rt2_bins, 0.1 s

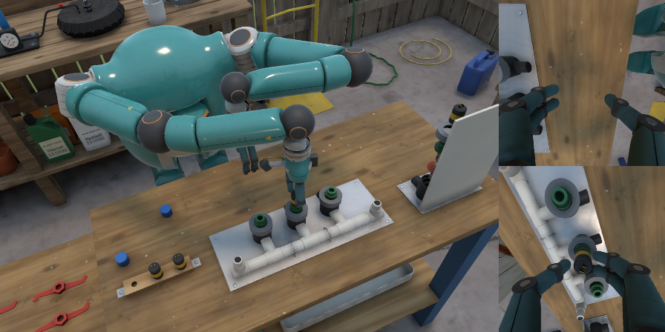R 486 192 976, 0 0 -100, -96 29 0, 32, tips 0 -25 146, 12 24 147, -12 24 146. L 306 122 969, -1 -1 -100, -100 3 1, 67, tips 0 43 145, 12 -42 147, -12 -42 147. Base. Camera 1011 -71 1725, -65 19 -73, 37 93 -9

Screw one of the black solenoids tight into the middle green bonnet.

0 128 128 128 128 128 173 190 128 128 128 128 128 128 128 128 128 128 128 128 128 128 128 119 128 128 128 128 128 128 128 128 128 128 128 128
